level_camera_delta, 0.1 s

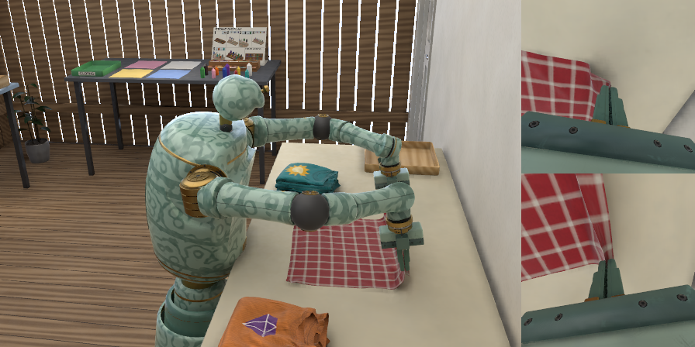R 375 847 1288, 17 99 -3, 98 -17 -12, 2. L 429 846 1658, 16 99 -2, 98 -16 -12, 2. Base. Camera 919, -1 40 92, 100 3 0

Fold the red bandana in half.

R486495502499500494498 L480495503499500494498
